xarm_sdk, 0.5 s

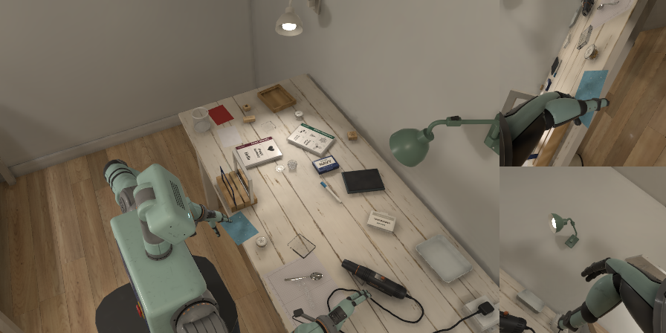R 459 -296 272, 76 13 -64, 65 -6 76, 73, tips 13 -3 104, 18 82 105, 3 82 106. L 280 316 31, 4 22 -97, -97 23 2, 24, tips 61 -40 93, 15 -101 98, 3 -53 94. Base. Camera -5 -670 1462, 28 61 -74, 88 -48 -6
right.set_servo_cartesian([459.4, -295.5, 271.9, 130.2, -7.3, 93.6])
right.set_gripper_position(766)
right.move_thumb(12.8, -3.3, 104.2)
right.move_index(17.8, 81.9, 105.2)
right.move_middle(3.3, 81.9, 105.6)
left.set_servo_cartesian([280.2, 315.9, 31.4, 179.1, 13.1, -103.4])
left.set_gripper_position(251)
left.move_thumb(60.8, -40.5, 92.9)
left.move_index(14.8, -100.5, 98.2)
left.move_middle(3.2, -53.3, 94.1)
base.move(0.0, 0.0, 0.0)

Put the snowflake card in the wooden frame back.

right.set_servo_cartesian([459.4, -295.6, 271.7, 130.2, -7.4, 93.6])
right.set_gripper_position(771)
right.move_thumb(12.0, -3.3, 104.9)
right.move_index(17.8, 81.9, 105.1)
right.move_middle(3.3, 82.1, 105.6)
left.set_servo_cartesian([279.9, 315.7, 31.1, 179.1, 13.3, -103.7])
left.set_gripper_position(637)
left.move_thumb(12.6, 10.3, 103.7)
left.move_index(12.9, -89.8, 103.8)
left.move_middle(5.6, -36.7, 62.0)
base.move(-0.2, -0.1, 0.0)
